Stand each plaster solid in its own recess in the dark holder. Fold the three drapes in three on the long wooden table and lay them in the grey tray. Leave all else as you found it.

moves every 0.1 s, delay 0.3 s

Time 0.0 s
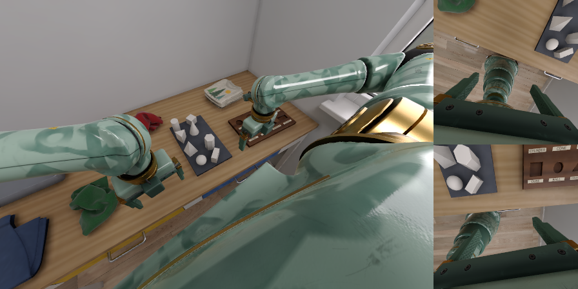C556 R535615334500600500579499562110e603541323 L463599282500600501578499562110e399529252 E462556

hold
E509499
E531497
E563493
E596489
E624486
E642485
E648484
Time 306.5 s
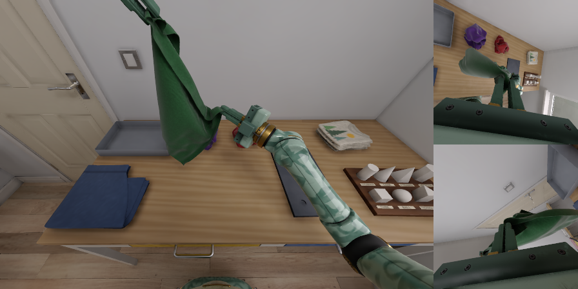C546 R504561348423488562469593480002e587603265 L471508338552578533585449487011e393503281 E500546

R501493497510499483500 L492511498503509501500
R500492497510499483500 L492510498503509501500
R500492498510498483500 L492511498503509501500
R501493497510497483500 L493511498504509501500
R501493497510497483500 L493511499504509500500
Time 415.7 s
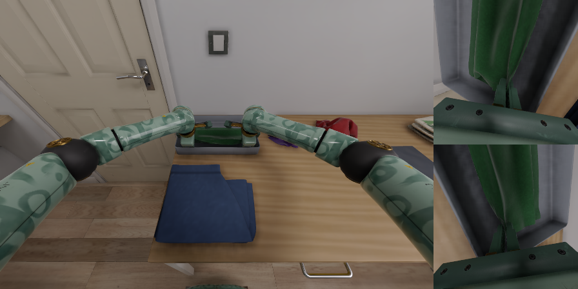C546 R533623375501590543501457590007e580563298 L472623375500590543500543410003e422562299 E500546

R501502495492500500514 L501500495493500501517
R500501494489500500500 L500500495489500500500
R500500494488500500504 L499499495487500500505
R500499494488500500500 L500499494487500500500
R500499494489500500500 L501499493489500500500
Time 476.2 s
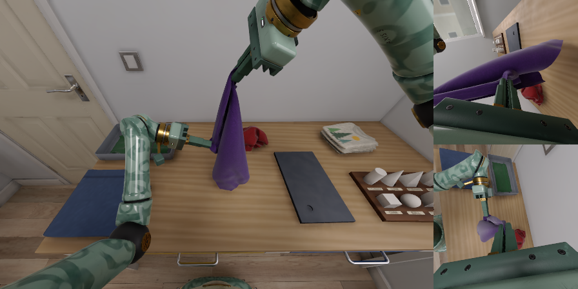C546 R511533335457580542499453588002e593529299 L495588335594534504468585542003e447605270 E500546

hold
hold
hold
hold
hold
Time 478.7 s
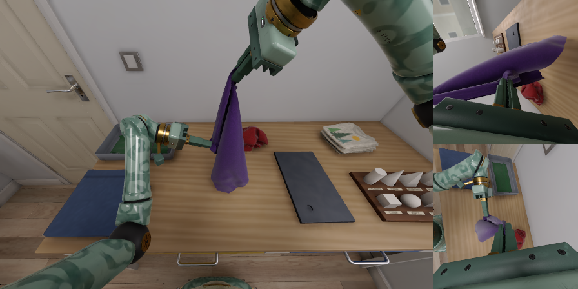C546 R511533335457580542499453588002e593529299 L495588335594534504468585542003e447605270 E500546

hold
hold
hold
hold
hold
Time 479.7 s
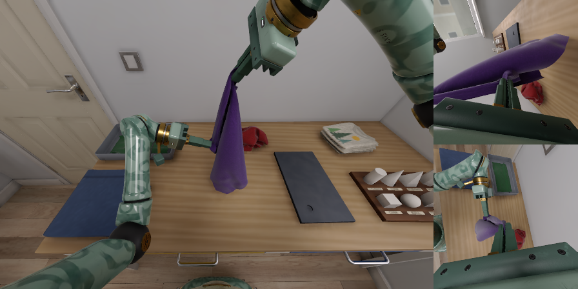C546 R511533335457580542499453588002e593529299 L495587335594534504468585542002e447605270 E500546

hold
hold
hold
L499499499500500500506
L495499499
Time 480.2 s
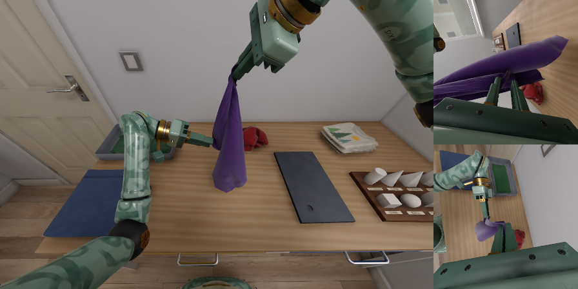C546 R511531335456579543500452588002e593528299 L495586336593536504466585541030e446604272 E500546

L490499498e495501500
L485500498
L481501497499500499500
L477500497494498499500
L476500496488496498500
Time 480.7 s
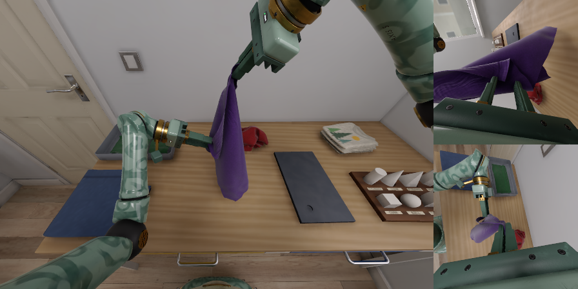C546 R511531335456579543500453588002e593528299 L493585335593536504466585541036e444604271 E500546

L478500497485495498500
L481500497483494499500
L483500497483494499500e482499498
L485500497483494499500
L489500498483494499500
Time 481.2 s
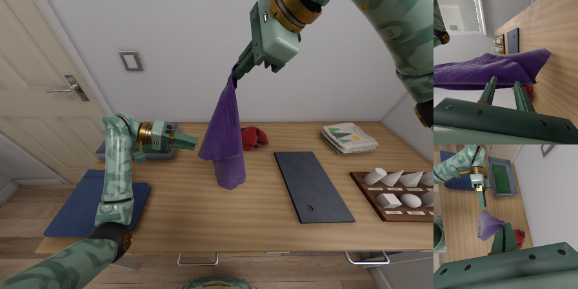C546 R511531335456579543500452588002e593528299 L481586334594534503466591523036e431605270 E500546

L494500499481494499500
L498500499473491499500
L500500499464487499500e486497498
L500500499459485499500
L500500499457484498500
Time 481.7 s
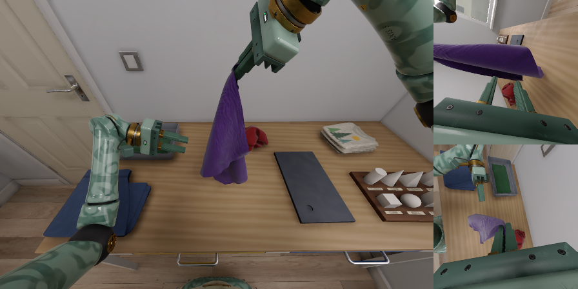C546 R511531335456579543500453588002e593528299 L475586333594533503467594487036e423604269 E500546

L500500500456484499500e483495499
L500499500456484499500
L500499500461486499500
L499499499467488499500
L499499499474490499500e491497499
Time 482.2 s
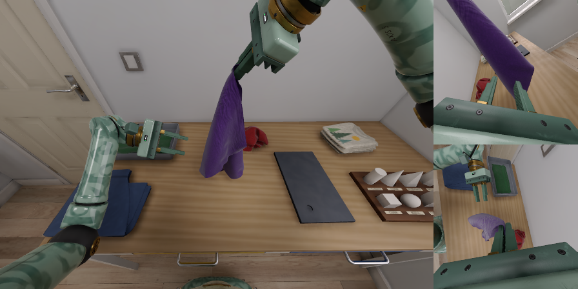C546 R511531335456579543500453588002e593529299 L475586333594534503482556419036e414602268 E500546

L500499499481493499500
L501500499489496499500
hold
L500500500500500500500
hold
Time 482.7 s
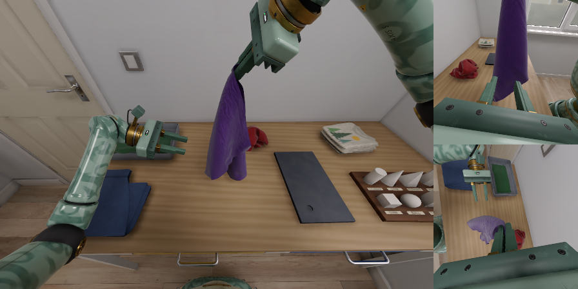C546 R511531335456579543500453588002e593528299 L475586333594533503499510401036e409600268 E500546

hold
hold
L500499499
hold
hold
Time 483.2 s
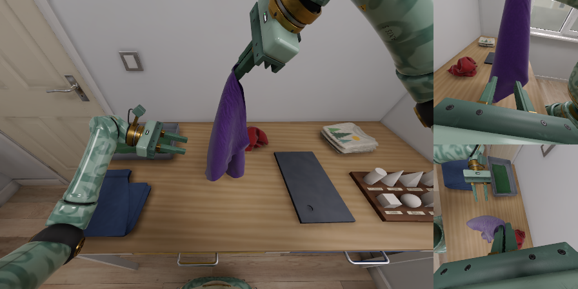C546 R511531335456579543500453588002e593528299 L475586333594533503500509400036e409600268 E500546

hold
hold
hold
hold
hold
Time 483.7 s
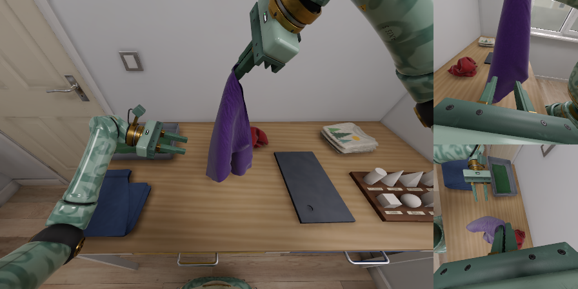C546 R511531335456579543500453588002e593528299 L475586333594533503500509400036e409600268 E500546

hold
hold
hold
hold
hold
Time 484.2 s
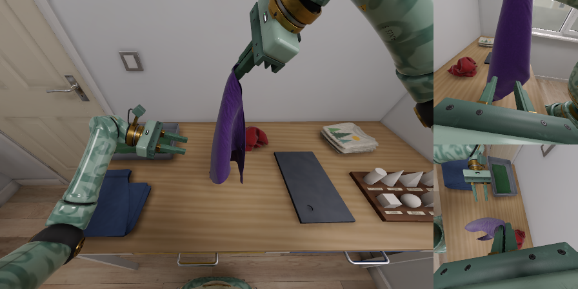C546 R511531335456579543500453588002e593528299 L475586333594533503500509400036e409600268 E500546

hold
hold
hold
hold
hold
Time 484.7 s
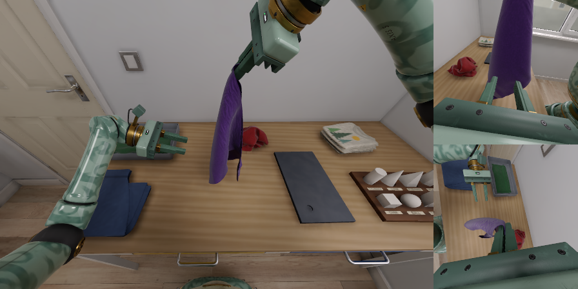C546 R511531335456579543500453588002e593528299 L475586333594533503500509400036e409600268 E500546

hold
hold
hold
hold
hold
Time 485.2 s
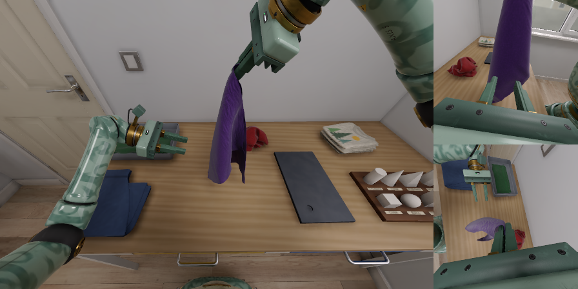C546 R511531335456579543500453588002e593528299 L475586333594533503500509400036e409600268 E500546

hold
hold
hold
hold
hold
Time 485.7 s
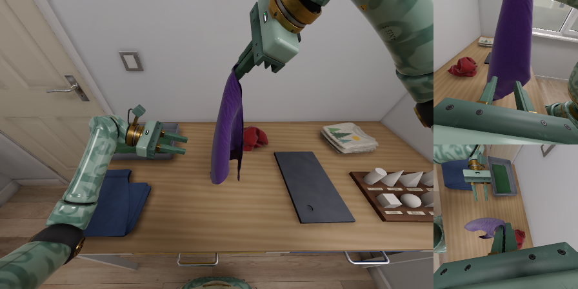C546 R511531335456579543500453588002e593528299 L475586333594533503500509400036e409600268 E500546

hold
hold
hold
hold
hold
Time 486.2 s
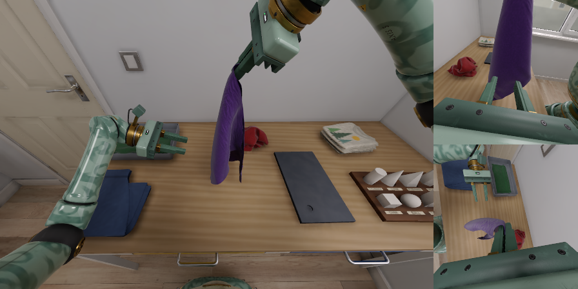C546 R511531335456579543500453588002e593528299 L475586333594533503500509400036e409600268 E500546

hold
hold
hold
hold
hold
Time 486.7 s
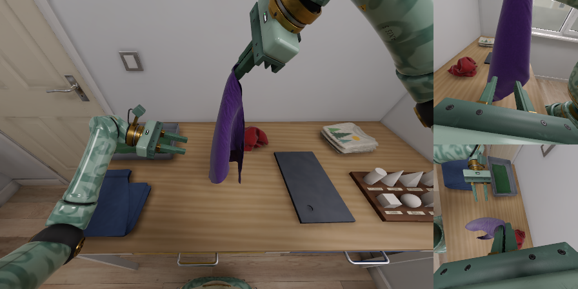C546 R511531335456579543500453588002e593528299 L475586333594533503500509400036e409600268 E500546

hold
hold
hold
hold
hold
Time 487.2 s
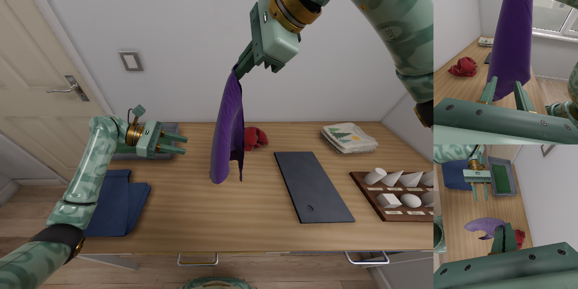C546 R511531335456579543500453588002e593528299 L475586333594533503500509400036e409600268 E500546

hold
hold
hold
hold
hold
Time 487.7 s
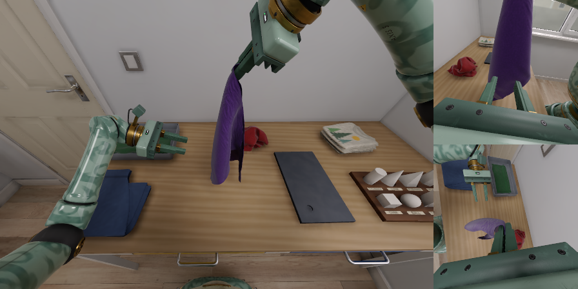C546 R511531335456579543500453588002e593528299 L475586333594533503500509400036e409600268 E500546

hold
hold
hold
hold
hold
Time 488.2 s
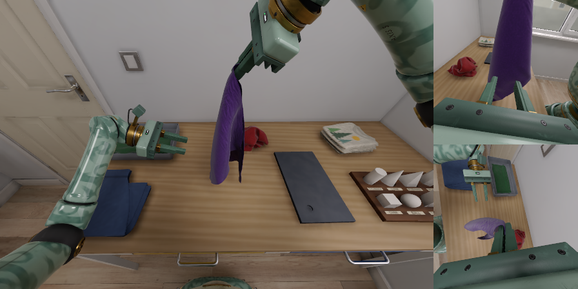C546 R511531335456579543500453588002e593528299 L475586333594533503500509400036e409600268 E500546

hold
R501499500500501498500
R502499501499502495500
R503499502499504492500
R504500503498505489500
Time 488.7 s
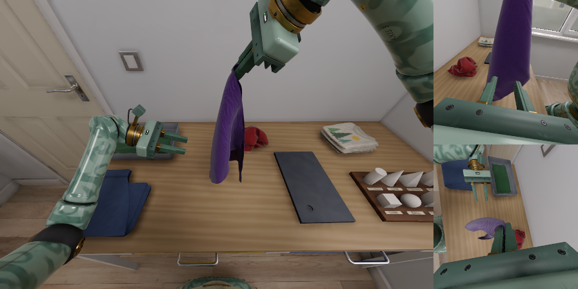C546 R511531335457580543500453588002e593528299 L475586333594533503500509400036e409600268 E500546

R504500504498505487500
R505500504498506485500
R505500504498507485500
R505499504498506485500
R505499505497506485500
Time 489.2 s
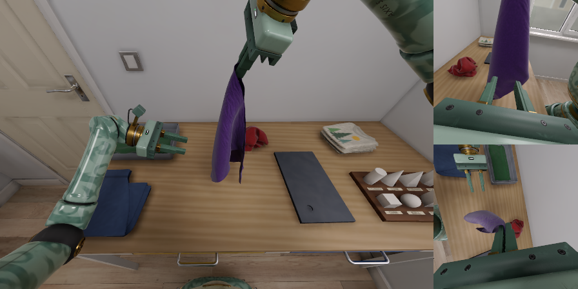C546 R513532337478588543498456590002e587517299 L475586333594533503500509400036e409600268 E500546

R506499505498507485500
R506499505498507485500
R505499504498506485500
R505499504498506485500
R505499504498506485500
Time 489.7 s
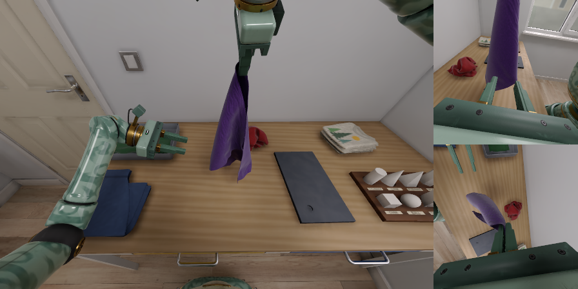C546 R516531340508592539498461592002e576504297 L475586333594533503500509400036e409600268 E500546

R505499505498506485500
R506499505498506485500e471484492
R506499504498507485500
R505499504498507485500
R504499504498506487500e469491492
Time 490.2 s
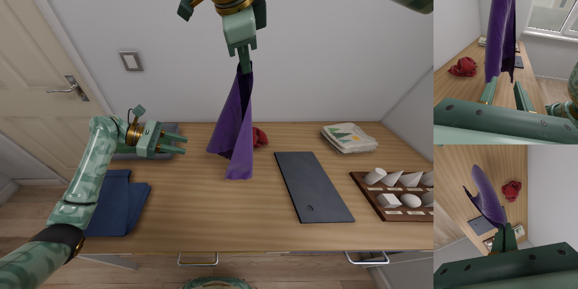C546 R518531343536587532498466594002e563496294 L475586333594533503500509400036e409600268 E500546

R504499504498505488500e473493491
R504499502499503491500e478495494
R503500501499502493500e484498495
hold
hold
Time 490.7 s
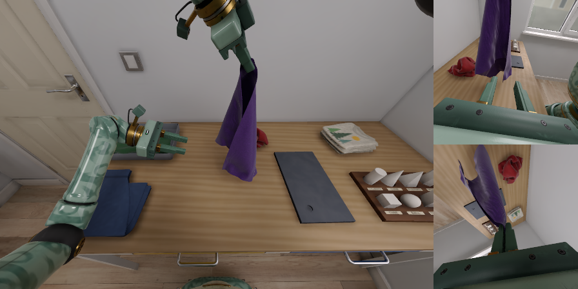C546 R521531345558578524500470595002e548492290 L475586333594533503500509400036e409600268 E500546

hold
hold
hold
hold
hold
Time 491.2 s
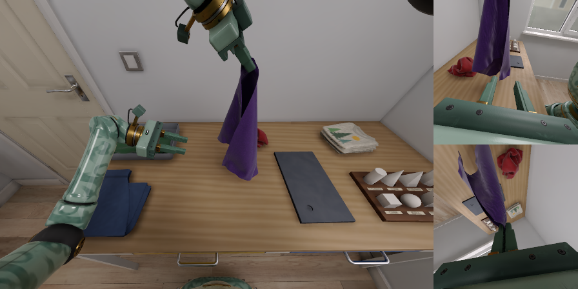C546 R521531345561576524500470595002e546491289 L475586333594533503500509400036e409600268 E500546

hold
hold
hold
hold
hold
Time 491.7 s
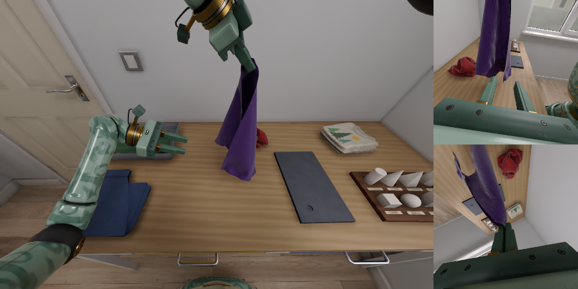C546 R521531345561576524500470596002e546491289 L475586333594533503500509400036e409600268 E500546

hold
hold
hold
hold
hold
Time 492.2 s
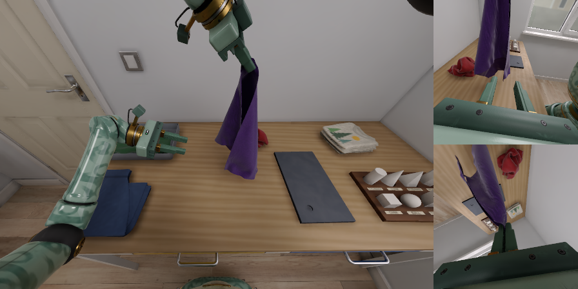C546 R521531345561576524500470596002e546491289 L475586333594533503500509400036e409600268 E500546

hold
hold
hold
hold
hold
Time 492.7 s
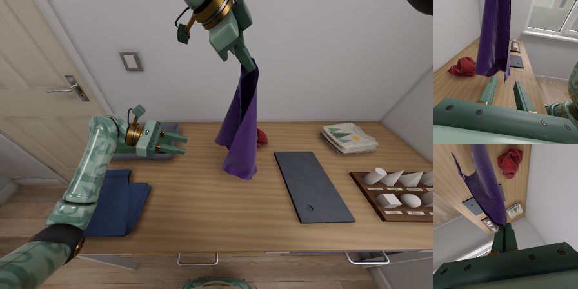C546 R521531345561576524500470596002e546491289 L475586333594533503500509400036e409600268 E500546

hold
hold
hold
hold
hold
